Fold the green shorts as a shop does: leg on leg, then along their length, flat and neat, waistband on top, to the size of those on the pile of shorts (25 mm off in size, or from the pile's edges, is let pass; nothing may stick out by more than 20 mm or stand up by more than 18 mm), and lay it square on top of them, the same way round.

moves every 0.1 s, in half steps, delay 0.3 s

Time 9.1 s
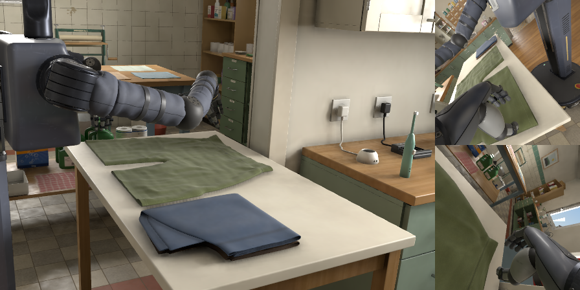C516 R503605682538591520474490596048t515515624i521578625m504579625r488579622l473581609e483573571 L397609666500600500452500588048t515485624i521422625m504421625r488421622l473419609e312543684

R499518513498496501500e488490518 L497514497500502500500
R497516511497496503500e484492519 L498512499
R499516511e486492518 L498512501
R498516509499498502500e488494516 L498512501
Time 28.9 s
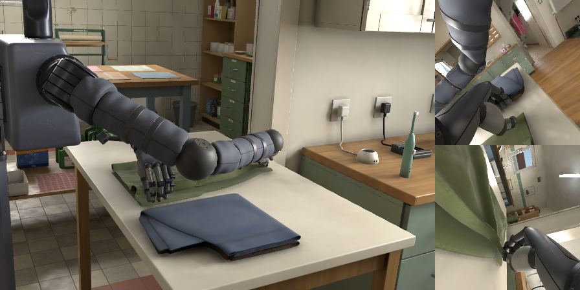C516 R544619610537576553453466581000t517548621i522561627m504550623r487550622l472551609e493584503 L465619532517593468457537582025t515473624i521433625m504433625r487433622l473430609e424594645

Rt498487503i499499499m500508502r500508500 L500490500t500501500i500499500m500499500r500499500l500499500
R501494498t499483502i500507499m500514502r500509500l500508500 L500490500502500501500e510482499
R501492496t500494501i500503499m500509501r500504500 L501490502505500503500t500502500i500498500m500498500r500498500l500498500e513480501
R500480492496500501500t500492500i500508498m500514500r500508500l500510500 L502488506505500503500m500499500r500499500
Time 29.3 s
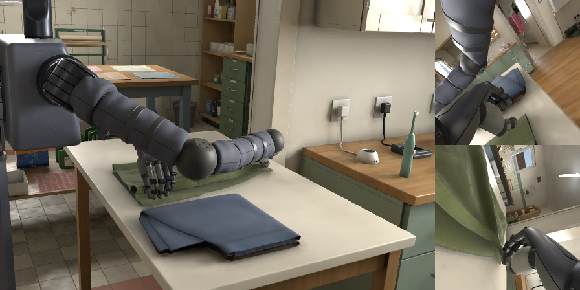C516 R544619609537576553453466581005t515538623i521561626m504557624r487558622l472559609e493584503 L465617532516594469456535583027t515474624i521432625m504432625r487432622l473429609e425592644

R497468488492500502500t500498500i500503499m500509500r500504500l500505500 L501488512505500503500t500502500i500498500m500498500r500498500l500498500
R496460485490500503500t500493500i500508499m500513500r500508500l500508500 L499486519507500502500i500499500
R489462482486498504500i500504500m500503500 L497486521507500504500t500502500i500499500m500498500r500498500l500498500
R484474479485498506500t500495500i500503501m500499500r500505500l500505500 L498488525510500506500i500499500l500499500
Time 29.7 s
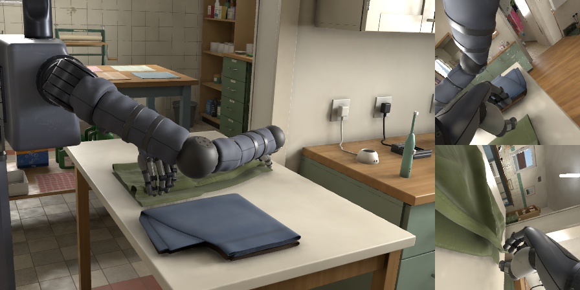C516 R544617608536577552453467582024t515528625i521568625m504567625r487565622l472567609e493582502 L465615533515595471456532584030t515476624i521430625m504430625r487430622l473428609e428589644

R477488477485500506500i500500501 L496488526510500506500t500502500i500498500m500498500r500498500l500498500
R463496470486502508500e498472468 L496490526509500504500m500499500r500499500
R451500463484502510500i500499500m500499500e494470460 L496492526509500504500t500502500i500498500m500499500r500499500
R439500456482500511500e491472457 L496494524510500506500i500499500l500499500
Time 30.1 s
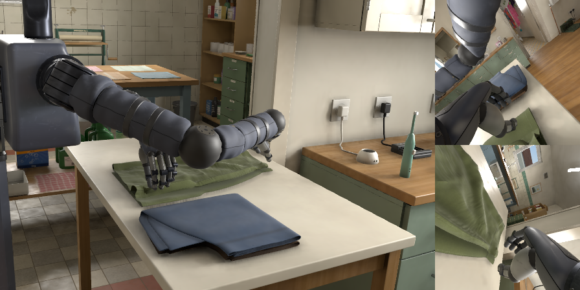C516 R541609604533583544453474585038t515521625i521574625m504575625r487573622l472575609e495575499 L465612539512597478455525586034t515478624i521429625m504428625r487428622l473426609e429584647

R432502454480500511500e488474456 L495498522508500506500
R430502452481502513500 L497502519507500504500
R430502452481502513500 L496504518509500504500
R431504456483502513500 L496506518509500504500
